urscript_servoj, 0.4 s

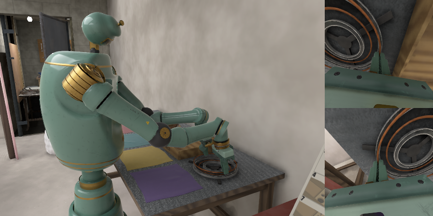R joints 52 0 -35 50 51 -98 47, 600 -107 43, 18 2 -98, -15 99 -1, 3. L joints 42 -8 -19 61 35 -109 65, 569 93 44, 19 3 -98, -16 99 0, 3. Torso joints 382. Base. Camera 232 -1000 540, 10 97 -22, 99 -10 -1
servoj([0.9118, 0.0052, -0.6087, 0.8739, 0.8959, -1.7042, 0.8196]) # right
rq_move(248) # right
servoj([0.7367, -0.1420, -0.3397, 1.0678, 0.6073, -1.8941, 1.1318]) # left
rq_move(248) # left
set_torso([0.382])
set_base([0.000, 0.000, 0.0000])

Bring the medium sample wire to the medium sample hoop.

servoj([0.9090, 0.0012, -0.6182, 0.8429, 0.8778, -1.6619, 0.8008]) # right
rq_move(255) # right
servoj([0.7349, -0.1351, -0.3530, 1.0390, 0.5920, -1.8475, 1.1206]) # left
rq_move(255) # left
